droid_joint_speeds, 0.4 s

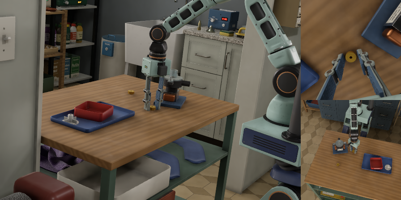R joints -9 32 12 100 -8 49 -142, 506 155 902, 0 0 -100, -23 -97 0, 36. Torso joints 324. Base. Camera -704 1561 1469, 63 -72 -28, -73 -67 10

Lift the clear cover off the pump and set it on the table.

[-0.04, -0.21, -0.01, 0.06, -0.05, 0.04, 0.08, 0.65, 0.000, 0.000, 0.000, 0.000]
